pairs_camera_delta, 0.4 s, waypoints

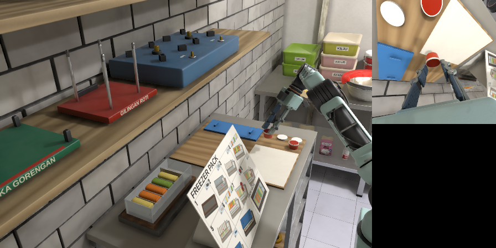R 373 15 1470, -51 83 25, 27 43 -86, 42. Base. Camera 825, -5 -89 -46

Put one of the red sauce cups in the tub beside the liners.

position x=-135 y=+20 z=-70 rotation rx=-0.2 ry=-0.3 rz=+0.6 grip=-10 | base forward=+0 left=+0 turn_left=+0.0
